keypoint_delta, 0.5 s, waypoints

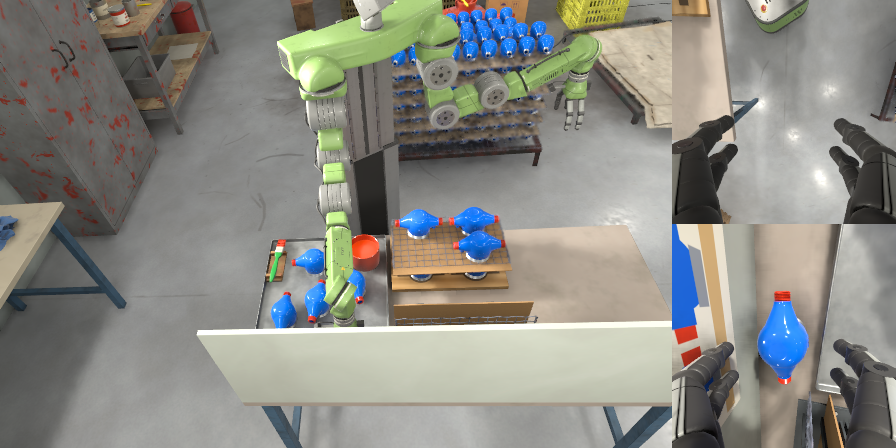R -114 1274 659, 0 98 -19, -2 19 98, 111, tips 19 -64 146, 18 64 147, -18 64 147, -18 -64 147. L 707 1052 1420, 0 100 -1, 5 1 100, 111, tips 18 64 147, 18 -64 146, -18 -64 147, -18 64 147. Base. Camera 1396, -9 73 68, 99 12 0

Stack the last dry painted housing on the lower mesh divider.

R500557488498506532501493466t500514500i500479500m500479500r500522500 L501500500499500505497500496t500500500i500500500m500500500r500500500 B500500500
